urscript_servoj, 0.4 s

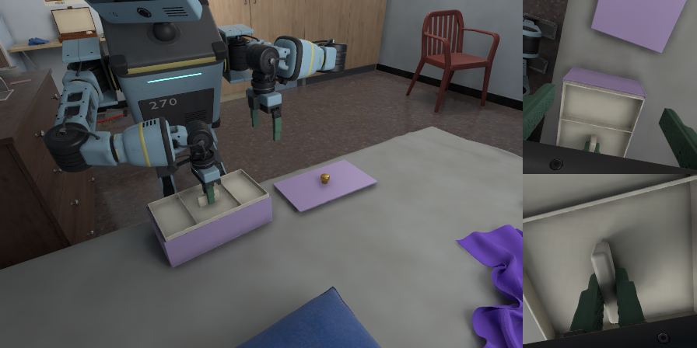R joints 110 14 -91 100 74 -88 -14, 454 -1 666, 0 -1 -100, -98 -18 1, 14. L joints 123 52 -76 128 96 -100 -4, 417 210 831, -1 -1 -100, 99 17 -1, 110. Torso joints 254. Base. Camera 1203 -100 1220, -79 29 -55, 38 92 -6
servoj([1.9171, 0.2410, -1.5928, 1.7380, 1.2828, -1.5441, -0.2414]) # right
rq_move(223) # right
servoj([2.1422, 0.9106, -1.3304, 2.2326, 1.6711, -1.7423, -0.0756]) # left
rq_move(0) # left
set_torso([0.254])
set_base([0.000, 0.000, 0.0000])

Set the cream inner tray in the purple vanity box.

servoj([1.8601, 0.2326, -1.6293, 1.6915, 1.2230, -1.4943, -0.2627]) # right
rq_move(254) # right
set_base([0.000, 0.000, 0.0001])
